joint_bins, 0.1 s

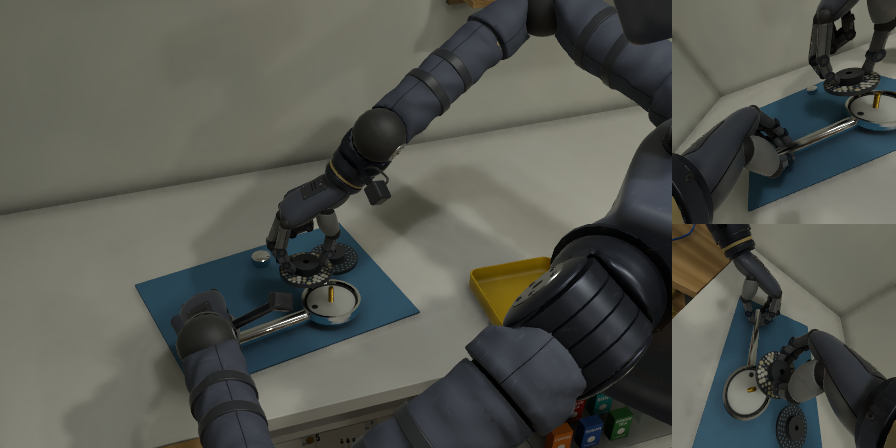R joints 102 20 -117 99 67 -37 51, 538 31 91, 0 0 -100, 72 70 0, 31, tips 15 24 124, 24 70 125, 6 70 125, -10 41 57, -22 41 51. L joints 36 51 -49 99 72 -35 8, 568 169 26, 8 -42 -91, -87 41 -26, 13, tips 15 -31 124, 21 -58 125, 4 -60 124, -12 -60 121, -28 -56 109. Torso joints 655. Base. Camera -128 863 926, 48 -65 -58, -80 -60 0

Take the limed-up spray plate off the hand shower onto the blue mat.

126 122 125 113 139 134 116 42 128 130 127 128 128 128 128 128 128 128 128 128 128 128 128 128 128 128 128 128 128 128 0 128 128 128 128 128 128 128 128 128 128 128 128 128 128 128 128 128 128 128
